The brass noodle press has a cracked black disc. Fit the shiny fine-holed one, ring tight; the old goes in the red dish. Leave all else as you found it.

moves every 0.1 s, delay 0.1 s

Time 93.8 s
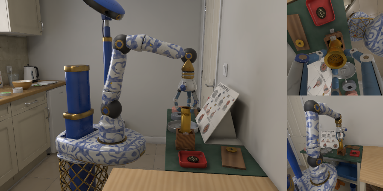C512 R553569509500600500440500580052t500467646i530517647m470517646e474493526

R499506500
R500503500
hold
hold
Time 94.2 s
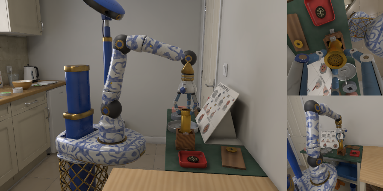C512 R553571509500600500440500580052t500467646i530517647m470517646e474493526

R500501500500523500500t500521492i472486488m527485488
R499501500500547500500t500530486i462480478m537479478
R499500500500557500500t500530486i461480477m538478477
R499500500500557500500
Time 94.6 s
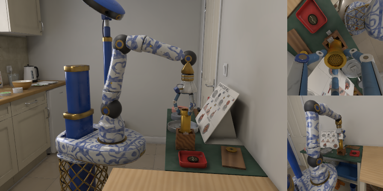C512 R553571509500600500479500598051t500468646i529517646m470517646e474493526

R499500500500557500500
R499500500499558500500
R499500501499557500500
R499500501500557500500
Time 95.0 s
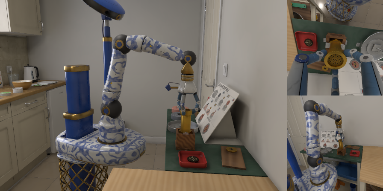C512 R552571509500600500548500587051t500468646i528517646m470518646e474492527

R499500501500556500500
R500500501500558500500
R500500501500558500500
R500500501500557500500
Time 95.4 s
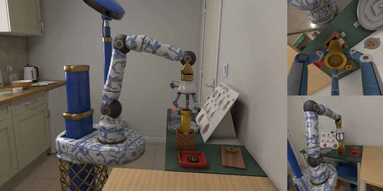C512 R552571509500600500597500523051t500468646i528517646m470518646e474492527

R500500501500557500500
R500500501500557500500
R500500501500557500500
R500500500500556500500
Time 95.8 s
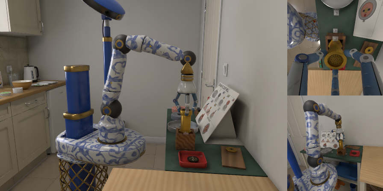C512 R552571510501600500582499442051t500468646i528517646m470518646e474492527

R500500500500557500500
R500500500500557500500
R501500500500558500500
R501500500500558500500
